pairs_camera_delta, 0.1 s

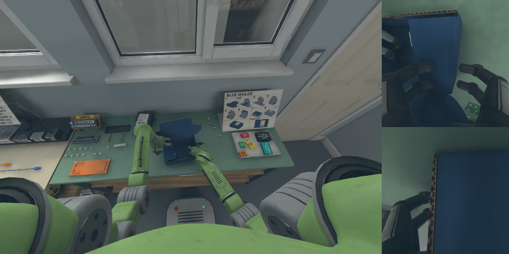R 32 138 919, -15 -15 98, -98 17 -12, 5, tips 18 -12 129, 18 9 126, -18 10 127, -18 -12 129. L -171 143 856, 29 48 83, -93 35 12, 44, tips 18 31 131, 18 -29 130, -18 -29 130, -18 31 131. Base. Camera 859, 0 -56 -83

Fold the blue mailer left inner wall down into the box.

R: position x=+6 y=+8 z=+10 rotation rx=+3.3 ry=+0.2 rz=+0.9 grip=-5 thumb thumb_x=+0 thumb_y=+8 thumb_z=-5 index index_x=+0 index_y=-11 index_z=-6 middle middle_x=+0 middle_y=-9 middle_z=-5 ring ring_x=+0 ring_y=+14 ring_z=-9 | L: position x=+4 y=+10 z=+17 rotation rx=-0.6 ry=-1.9 rz=+1.3 grip=+2 thumb thumb_x=+0 thumb_y=-1 thumb_z=+0 index index_x=+0 index_y=-2 index_z=+1 middle middle_x=+0 middle_y=-2 middle_z=+1 ring ring_x=+0 ring_y=+0 ring_z=+0 | base forward=+0 left=+0 turn_left=+0.0
